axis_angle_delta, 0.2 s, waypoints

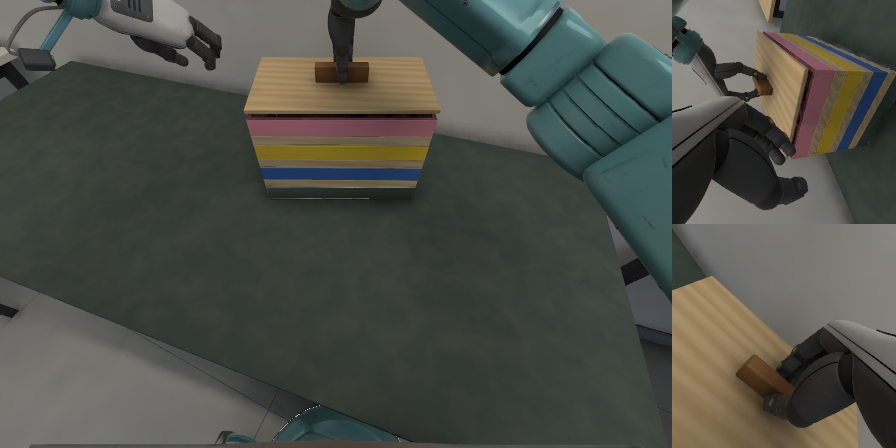R 667 -9 229, 0 2 -100, 100 0 0, 12, tips 15 33 124, 21 60 126, 5 60 125. L 656 225 251, 64 0 -77, 0 100 0, 26, tips 15 -26 124, 21 -67 125, 4 -67 125. Base. Head 0 55. Camera 184 0 470, 57 0 -82, 0 -100 0

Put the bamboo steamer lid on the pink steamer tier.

right position: 0.0 0.0 0.2; gripper: 0.0; thumb: 0.3 2.4 -1.0; index: -0.1 -1.8 -0.7; middle: 0.0 -0.9 -0.4
left position: 0.0 0.0 0.0; rotation: 0.05 -0.33 0.94 0.1; index: 0.0 0.0 0.0; middle: 0.1 0.0 0.0
base: 0.0 0.0 0.0
